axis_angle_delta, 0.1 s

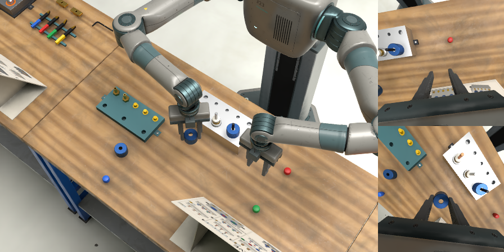R 589 -13 155, 1 0 -100, -68 73 -1, 47. L 553 240 162, -1 0 -100, 0 100 0, 48. Base. Camera 1227 569 1701, -37 -34 -86, -62 78 -4

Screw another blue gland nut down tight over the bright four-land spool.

right position: -7.7 0.3 3.0; rotation: -0.02 0.04 1.00 22.3; gripper: 3.7
left position: 0.0 0.0 0.0
base: 0.0 0.0 0.0
